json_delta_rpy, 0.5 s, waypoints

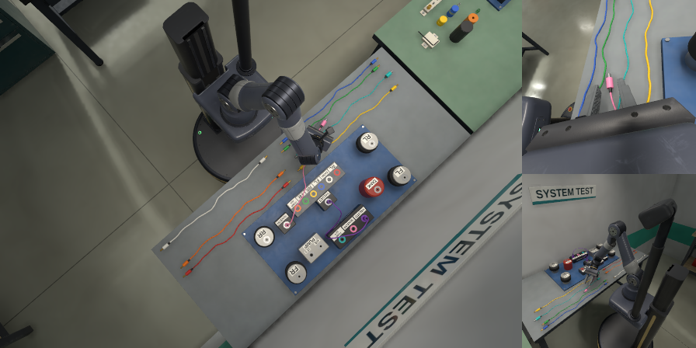R 364 198 61, -24 72 -65, 95 31 0, 33. Base. Camera 466 -250 1370, -10 10 -99, 68 73 0

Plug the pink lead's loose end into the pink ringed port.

{"arm": {"position": {"x": -1.4, "y": 7.2, "z": -15.5}, "rotation": {"roll": 5.7, "pitch": 1.5, "yaw": -9.5}}, "base": {"forward": 0.1, "left": -0.1, "turn_left": 0.0}}
